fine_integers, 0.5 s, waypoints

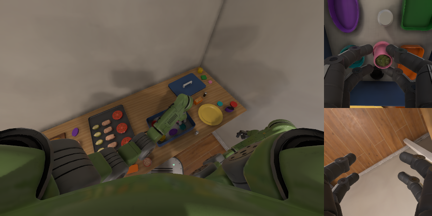R 240 -502 125, 0 0 -100, 100 -6 0, 67, tips 18 -42 147, 18 41 146, -18 42 146, -18 -42 146. L 418 -122 69, 0 -1 -100, 89 46 0, 19, tips 19 19 146, 18 -16 146, -18 -15 146, -18 15 146. Base. Head 0 60. Camera 99 -2 813, 49 0 -87, 0 -100 0
24048,-50184,12547,22812,21564,1,6701,1831,-4153,14660,1842,4148,14641,-1842,4213,14640,-1842,-4155,14641,41843,-12216,6921,16285,26765,-83,1889,1927,1924,14631,1842,-1565,14648,-1842,-1515,14596,-1842,1452,14572,0,0,0,13,10518

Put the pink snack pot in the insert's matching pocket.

24013,-50190,12552,22813,21562,8,6759,1831,-4180,14662,1842,4184,14643,-1842,4249,14642,-1842,-4191,14643,41816,-12174,6443,16290,26779,-98,1911,1854,1791,14594,1842,-1603,14661,-1842,-1540,14593,-1842,1678,14654,4,-25,0,11,10518
